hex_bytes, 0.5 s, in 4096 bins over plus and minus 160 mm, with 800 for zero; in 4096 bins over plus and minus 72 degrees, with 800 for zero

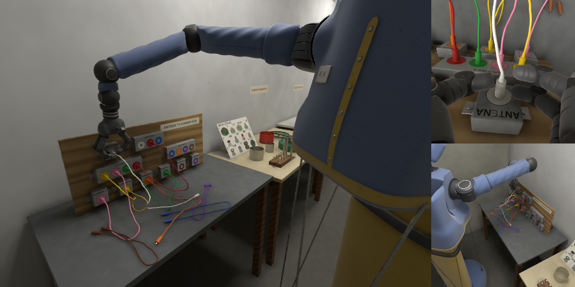R -455 347 889, -11 99 10, -61 1 -79, 24, tips 0 -24 158, 15 22 160, -15 22 160. Base. Camera 610, 0 31 95, 100 0 0

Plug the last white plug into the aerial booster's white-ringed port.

9CB7D768880280180FDB480081F8088007F47FD8007F47FC800800800
